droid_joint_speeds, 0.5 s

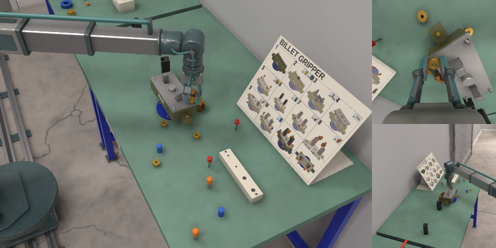R joints 33 91 187 188 0 -91 92, 748 -457 108, 0 0 -100, -82 57 0, 23. Torso joints 678. Base. Camera 273 -1321 1027, 32 61 -73, 89 -46 0

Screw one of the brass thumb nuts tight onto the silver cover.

[0.00, 0.00, 0.000, 0.000, 0.00, 0.00, 0.71, 1.00, 0.000, 0.000, 0.000, 0.000]
